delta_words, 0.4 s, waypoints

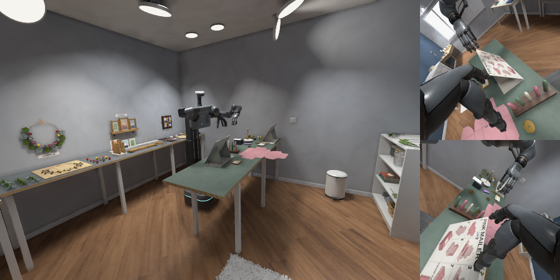R 113 260 1976, 2 100 0, 65 -1 76, 96, tips 17 -13 122, 29 106 123, 6 107 125, -18 107 121. L 309 269 2256, 0 100 0, 51 0 86, 96, tips 17 13 122, 29 -106 123, 6 -107 125, -18 -107 121. Base. Camera 649, -1 20 98, 100 4 0

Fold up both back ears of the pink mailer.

R left 2 near 1 cw 1r500500500 L near 1 tipaway 0t500500500r500500500 B500500555
